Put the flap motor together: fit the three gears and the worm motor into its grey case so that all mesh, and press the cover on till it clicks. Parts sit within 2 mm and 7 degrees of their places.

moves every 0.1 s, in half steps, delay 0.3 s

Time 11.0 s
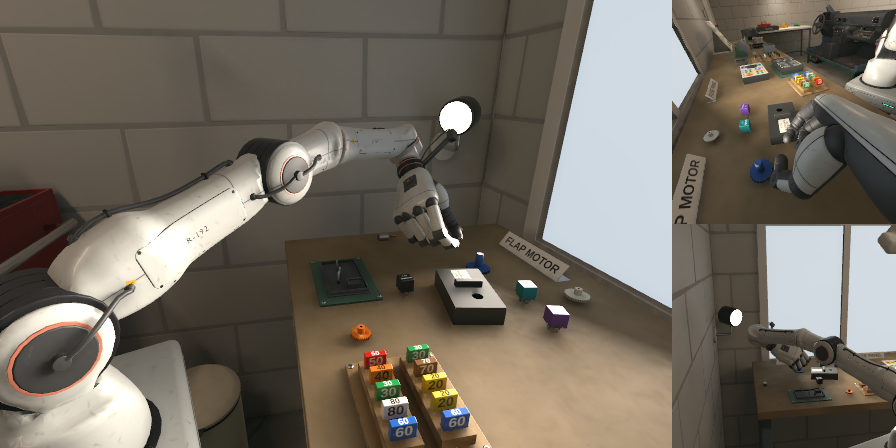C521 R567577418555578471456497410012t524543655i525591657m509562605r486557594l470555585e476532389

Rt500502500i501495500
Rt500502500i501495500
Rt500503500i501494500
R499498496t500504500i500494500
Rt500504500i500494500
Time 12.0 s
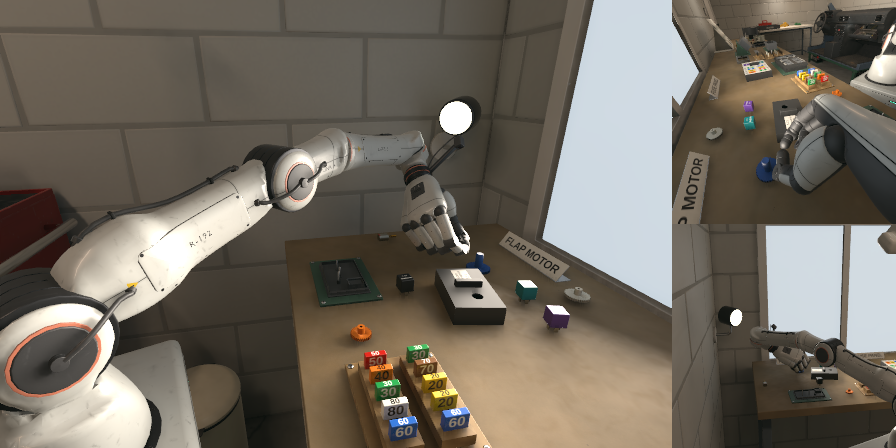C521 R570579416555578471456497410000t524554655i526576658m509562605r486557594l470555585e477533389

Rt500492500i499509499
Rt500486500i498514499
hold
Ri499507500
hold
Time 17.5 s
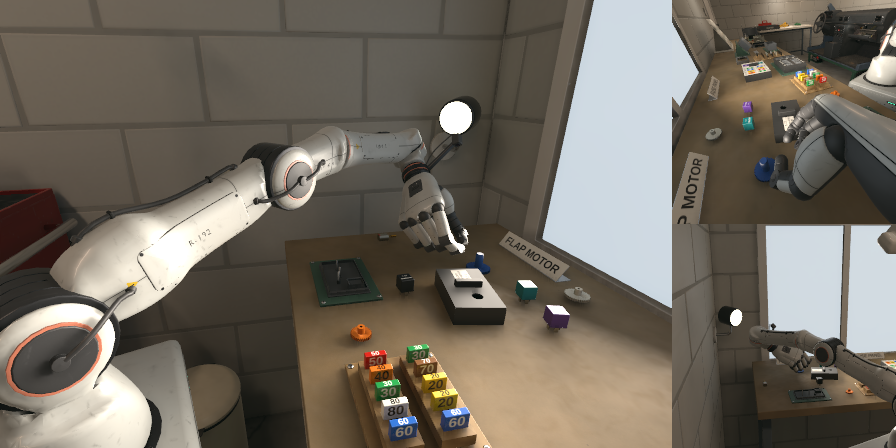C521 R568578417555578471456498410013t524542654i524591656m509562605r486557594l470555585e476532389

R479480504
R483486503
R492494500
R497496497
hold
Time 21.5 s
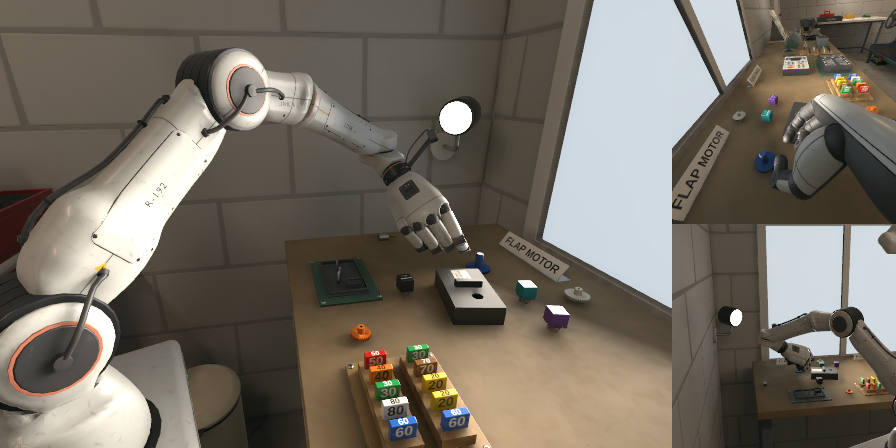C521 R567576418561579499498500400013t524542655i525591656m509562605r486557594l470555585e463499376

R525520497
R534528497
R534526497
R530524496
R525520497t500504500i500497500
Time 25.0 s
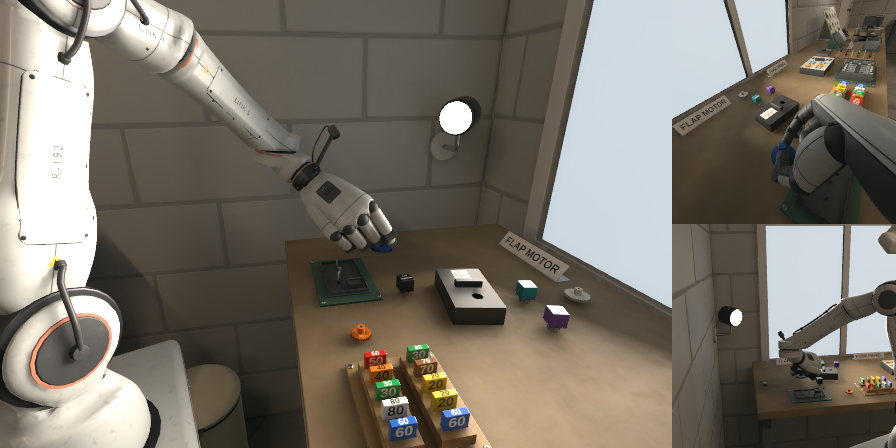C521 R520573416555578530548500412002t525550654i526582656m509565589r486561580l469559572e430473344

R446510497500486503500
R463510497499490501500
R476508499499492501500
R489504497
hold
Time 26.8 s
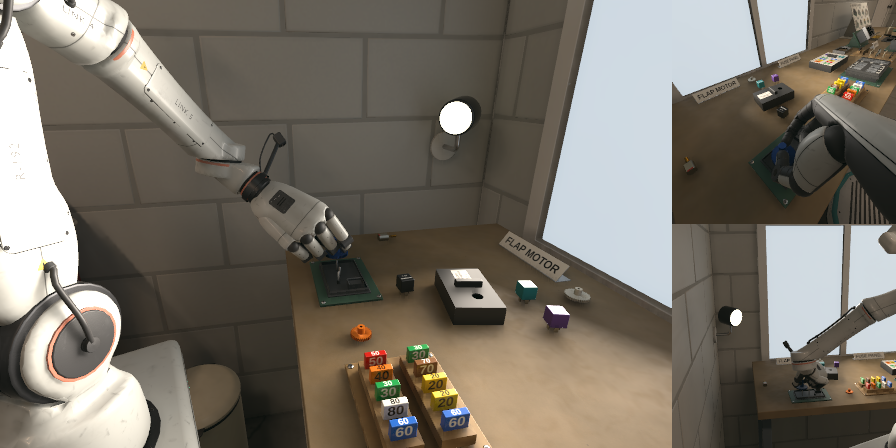C521 R501576416548579539563500422002t525550654i526582656m509565589r486561580l469559572e424471333

R500510497
R500510497
R500510497
R500510497
R500510497
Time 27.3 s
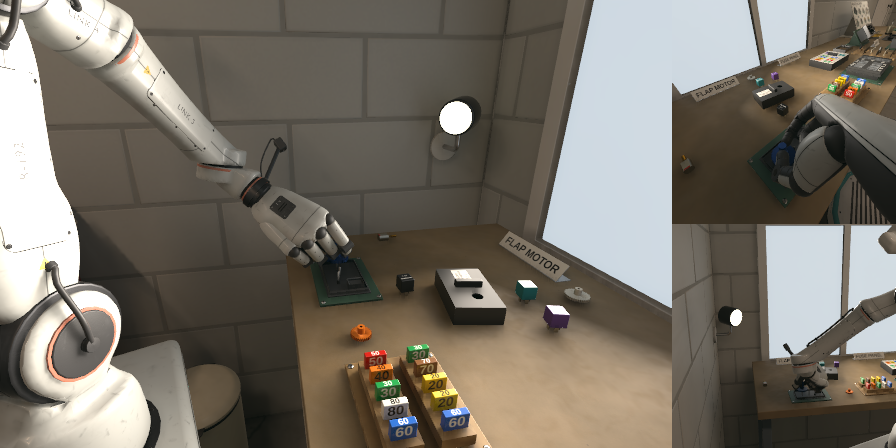C521 R501579416548579539563500422002t525550654i526582656m509565589r486561580l469559572e425471335

R499510499
R500510500
R501510499
R500510497
R500510497
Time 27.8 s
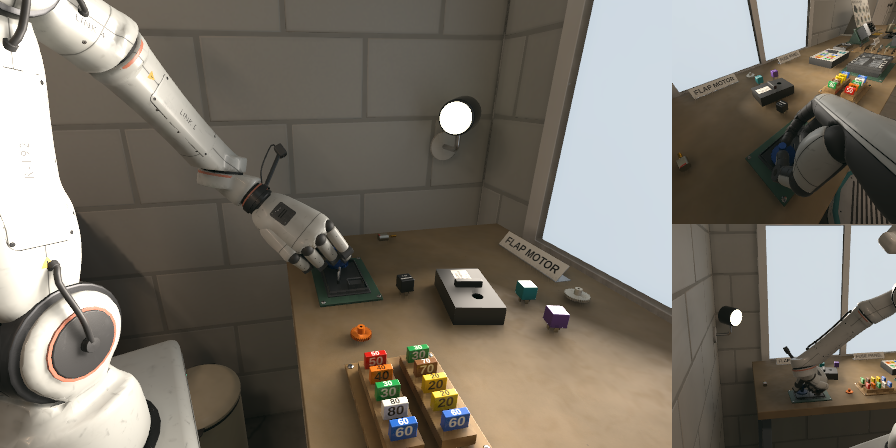C521 R501582416548579539563500422002t525550654i526582656m509565589r486561580l469559572e425472337

R500510497
R501506499
R500502500
hold
hold
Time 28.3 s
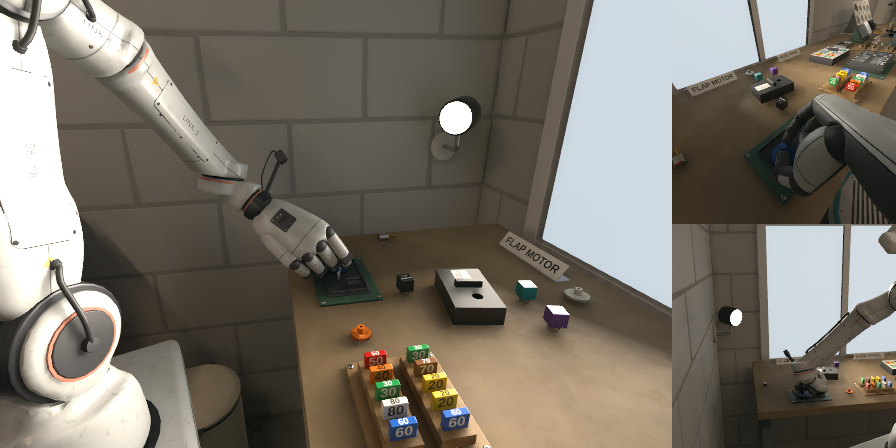C521 R501585416548579539563500422002t525550654i526582656m509565589r486561580l469559572e426472339

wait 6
Rt500503499i500497499
Rt500499500i500500501
Ri500501500
R500500497t500498500i500502500
Rt500498500i500502499
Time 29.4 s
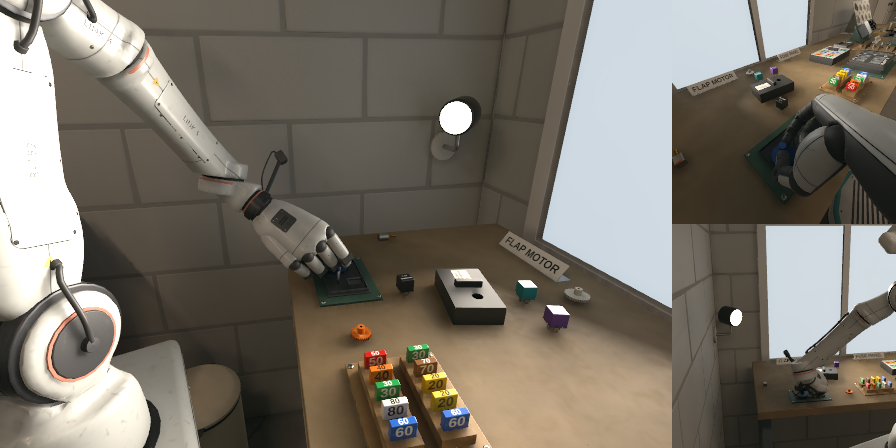C521 R501585416548579539563500422002t524550655i526582657m509565589r486561580l469559572e426472339

Rt500497500i500503500
Rt500496500i499505500m500498507r500500504l500499502
Rm500499508r500499506l501497508
Rm500500508r500497510l500498505
Rm500500508l500499503
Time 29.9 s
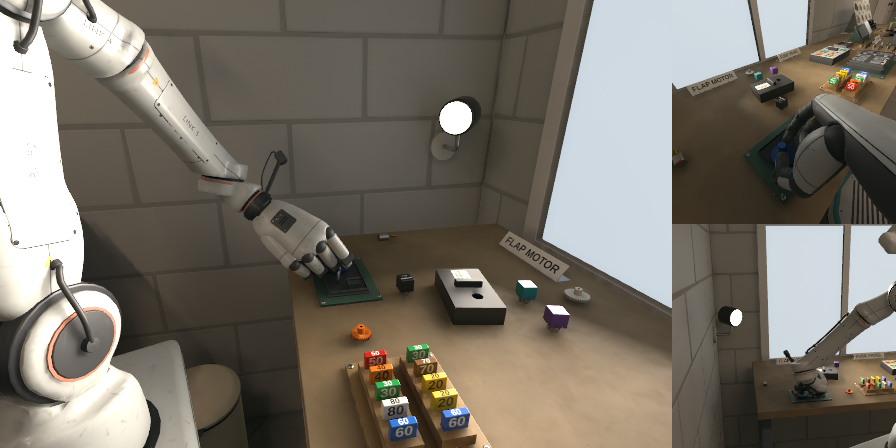C521 R501585416548579539563500422008t524546654i526587657m509564591r486561580l469559573e426472339

Rm500499507r500500503l501498504
Rm500498507r500500503
Rm499500505l501499504
Rm499500505
Rm500501503r500499502l500501502
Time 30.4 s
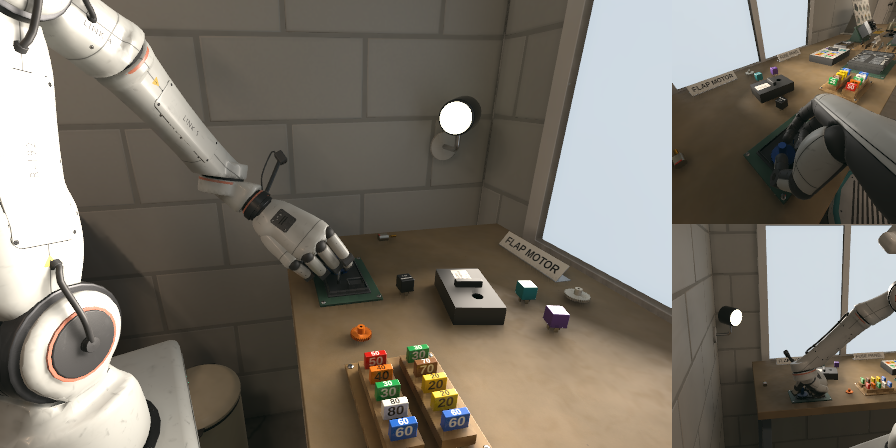C521 R501585416548579538563500422010t524544655i525589657m509561604r486559590l470555581e426472339

R501486499m500501500
R503468497m500501498
R523454492500498503500
R551450483499498504500i500499500
R578460473496496504500t500501500
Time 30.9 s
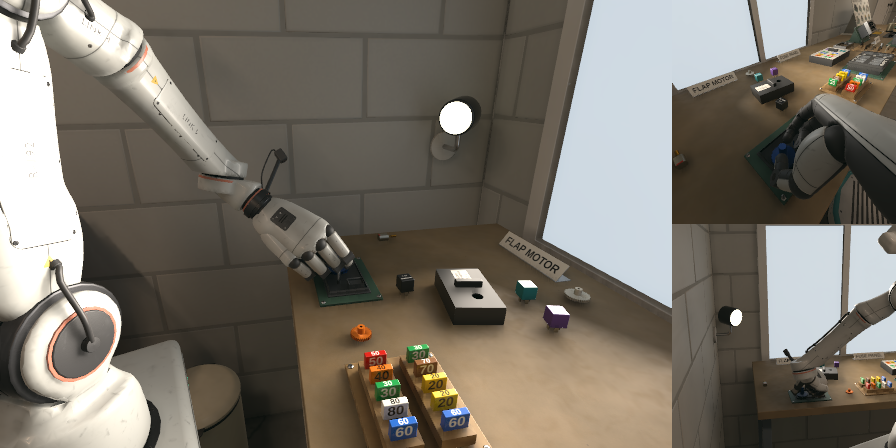C521 R501582416548579539563500422011t524544655i525590657m509562606r486557594l470555584e425472337

R593472469496496504500
R602486466497496503500
R606494465497496503500
R605498463496496504500
R605500463496498504500
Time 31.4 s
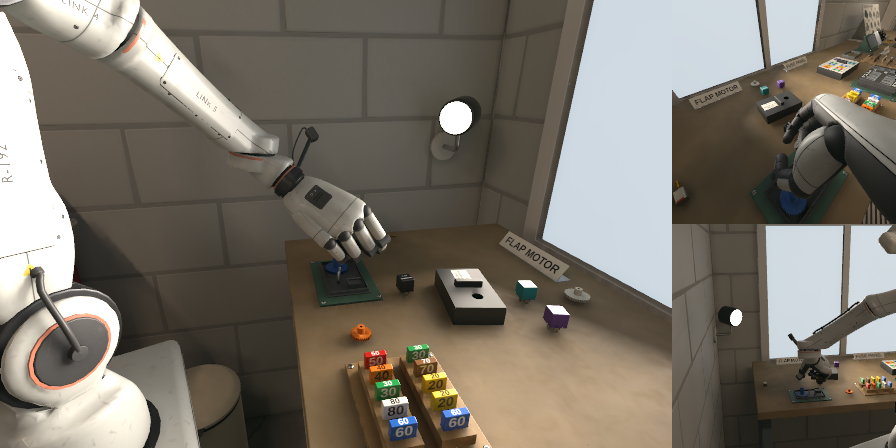C521 R522573410543582538566501425010t524545654i525589657m509562605r486557594l470555584e426471331

R605500463496498501500
R606500465496496501500
R606500465494496503500
R606500465494498503500
R605500466496498501500
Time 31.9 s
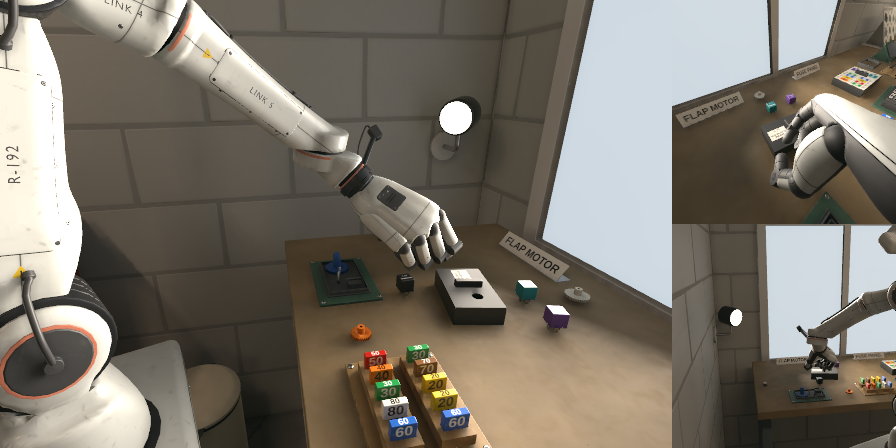C521 R550573400537585537569501428009t524545654i525589657m509562605r486557594l470555584e434472336

R606498465496496501500
R605500463497496503500
R603500465497496503500
R600500468496496501500
R598502468496496501500
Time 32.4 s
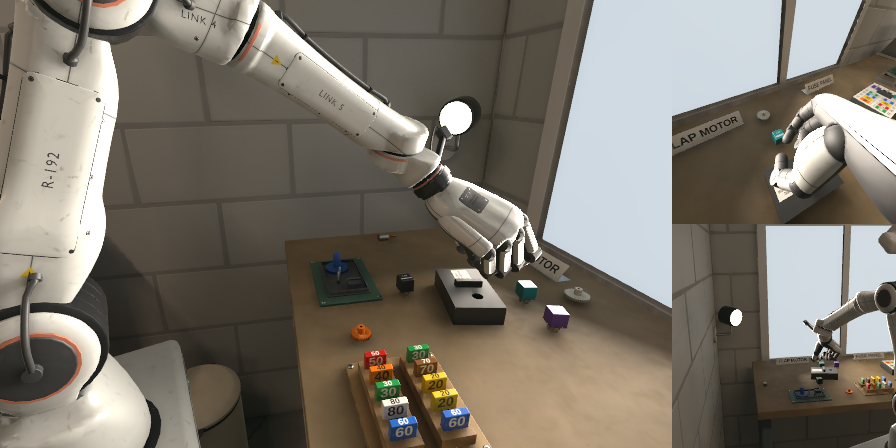C521 R579573391531589534572501431009t524545654i525589657m509562605r486557594l470555584e450477341

R582506472496498501500
R568510478496498501500
R552512485497498500500
R534512489499498499500
R518508493
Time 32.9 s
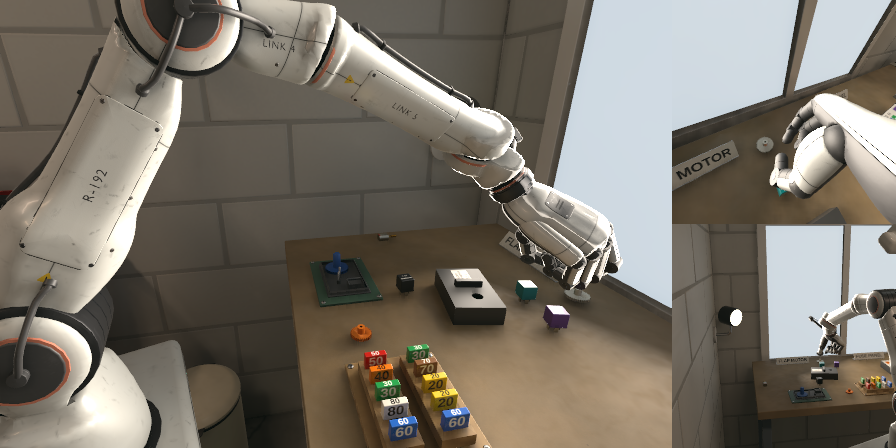C521 R603574383526591532575501434009t524545654i525589657m509562605r486557594l470555584e467486344

hold
hold
hold
hold
hold
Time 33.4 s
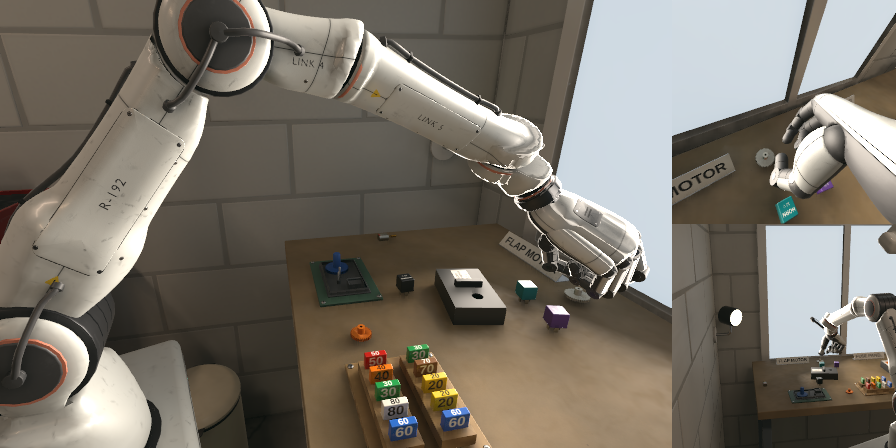C521 R608576381526591531576501435009t524545654i525589657m509562605r486557594l470555584e471488344

hold
hold
R497498500
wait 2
R500498500
R506508506
R510518513
R513526516
R513524516
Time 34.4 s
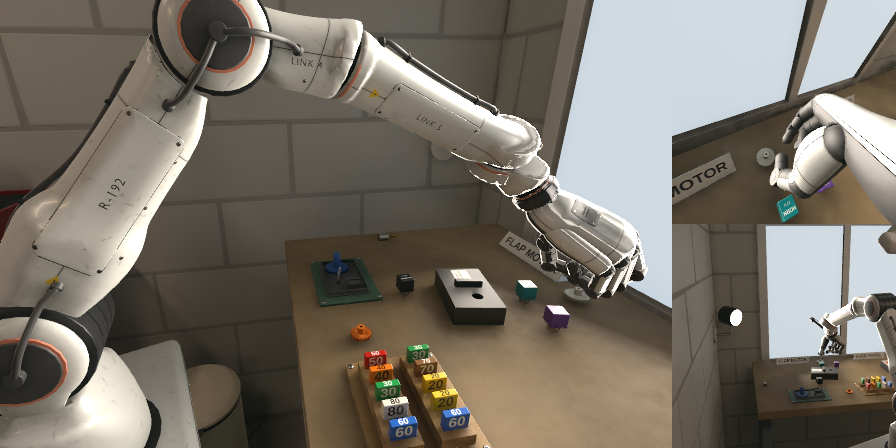C521 R608576382527591531576500435009t524545654i525589657m509562605r486557594l470555584e472489345

R511522514
R510520513t500502500i500497500
R508516511t500504500i500495500
R506512508t500504500i500495500
R501506504t500503500i501494500
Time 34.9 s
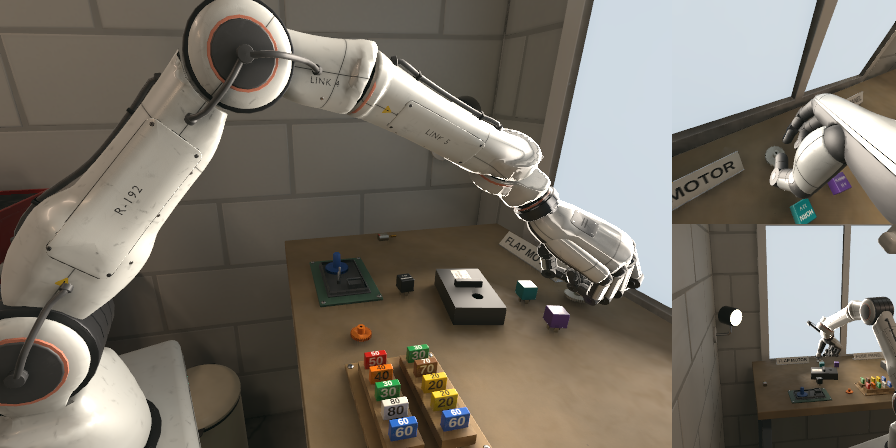C521 R611583386526591531576500435009t524545654i525589657m509562605r486557594l470555584e477494348

R500500500t500503500i501494499
Rt500503500i501494499
Rt500503500i500495500
Rt500504500i500495500
Rt500504500i500495500
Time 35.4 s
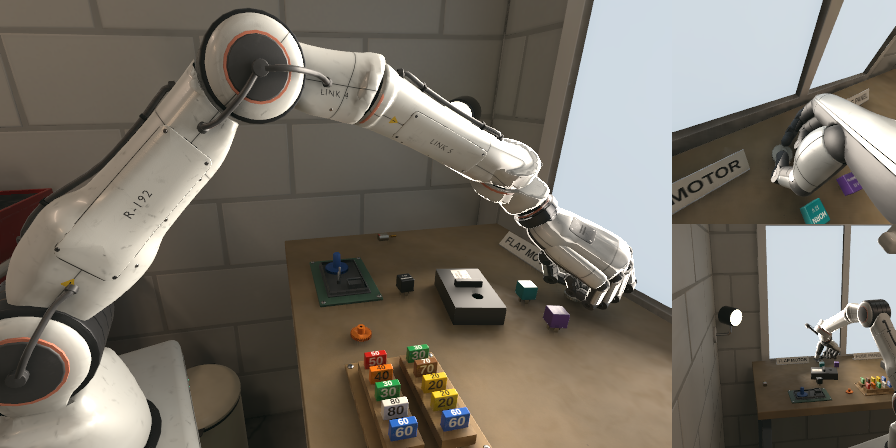C521 R613586388527591531576500435000t525550655i526581657m509562605r486557594l470555584e478495349

Rt500502499i500497498r500500499
Rt501504497i501495496m500500496r500500496l501501497
Rt501507495i502492494l501501496
Rt501507496i502493496m500500495r500500496
R499494499t501509496i501492496m500500495r500500496l501501496
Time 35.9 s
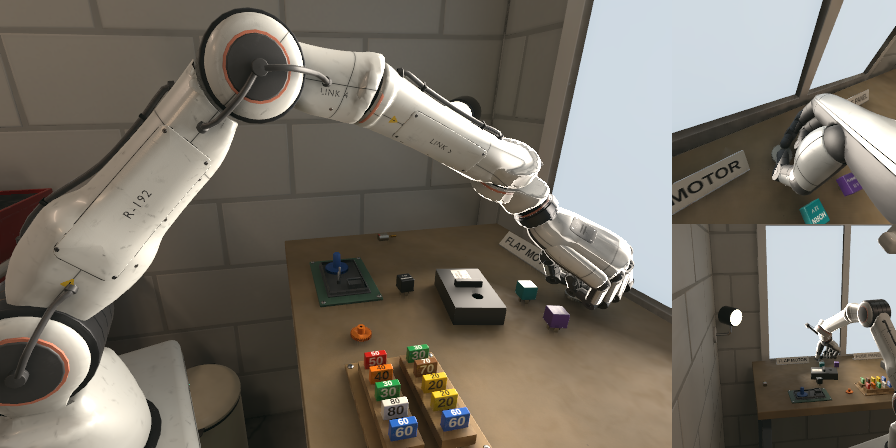C521 R613585388527591531576500435000t524552655i526578658m509562605r486557593l470555584e478495349

R497480500r500500496
R494460500m500500496r500501496l501501497
R476442504m500500496r499501496l500501497
R455432508
R431434513499498501500m500500496r499501496l500501497
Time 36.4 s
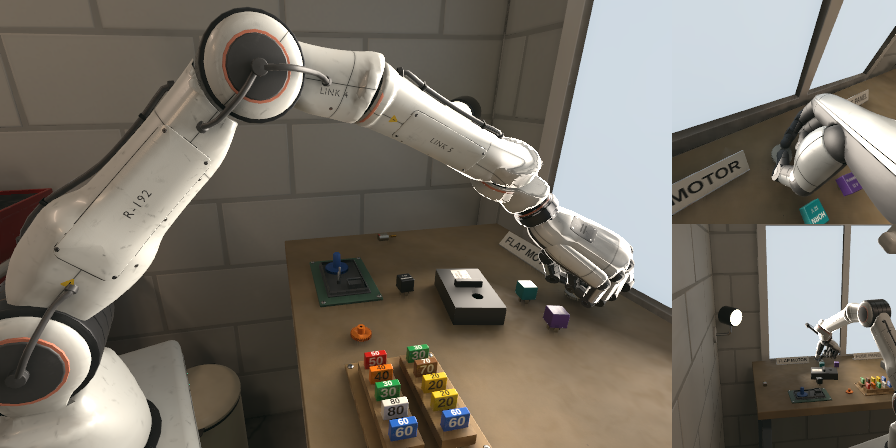C521 R613583388527591531576500435000t524551655i526578657m509562597r486557586l470557578e477494348

R415444514m500500496l500501497
R404464517
R398484517500498503500m500502498r500502498
R394496518500496503500
R392498517500496503500
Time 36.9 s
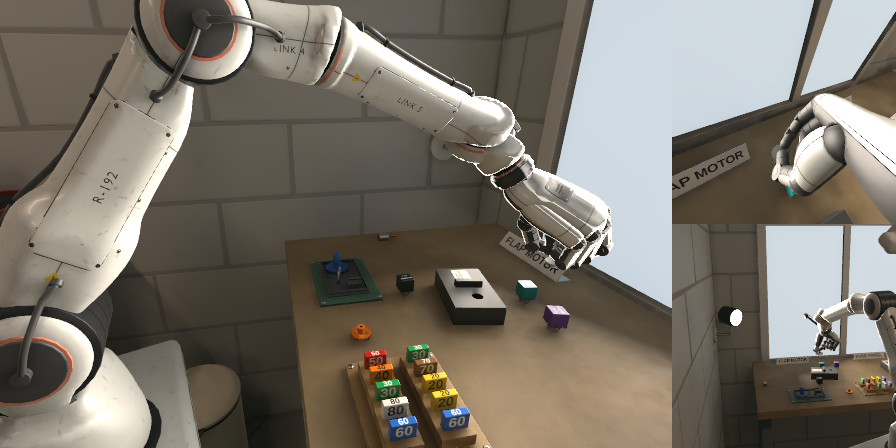C521 R596567391527591531576500435000t524551655i526578657m509562591r486559581l469559573e460482345

R394500515
R394500518501498504500
R394500518501496504500
R394500515
R392500517
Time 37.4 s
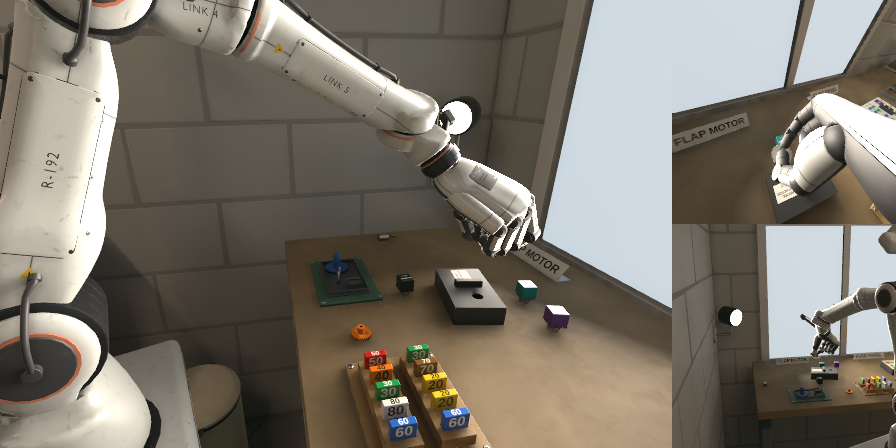C521 R568566396526591532577500437000t524551655i526578657m509564589r486560580l469559573e441474338

R395500517501496504500
R394500518
R392500517
R394500518499496504500
R395504517
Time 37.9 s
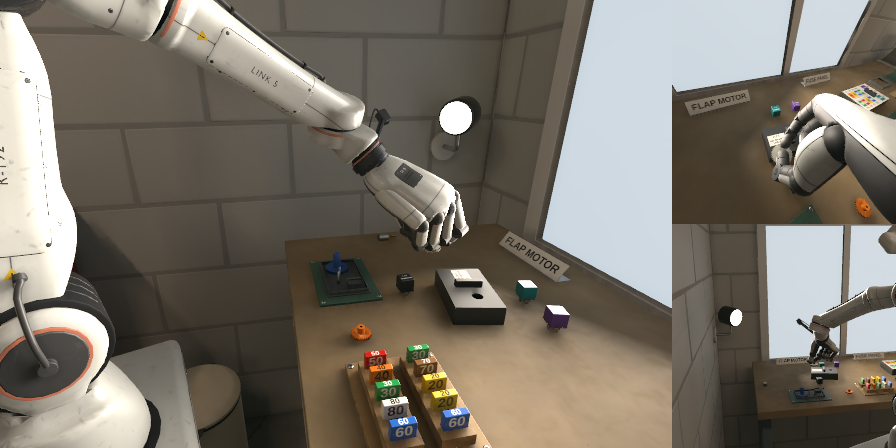C521 R540566401524591534579502438000t524551655i526578657m509564589r486560580l469559573e426471329

R405516515501496504500
R415528514
R436536510
R453538507500498506500
R467534504
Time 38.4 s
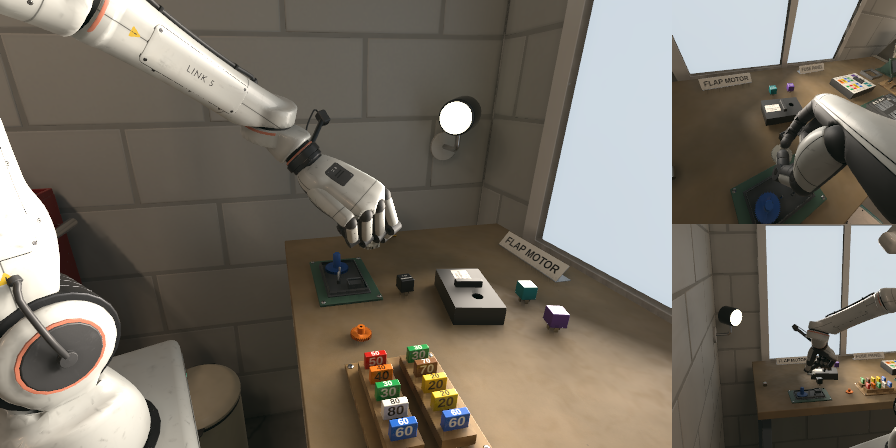C521 R515568406523591534580502440000t524551655i526578657m509564589r486560580l469559573e419471321

R479524501500498503500
R492512500
hold
hold
hold
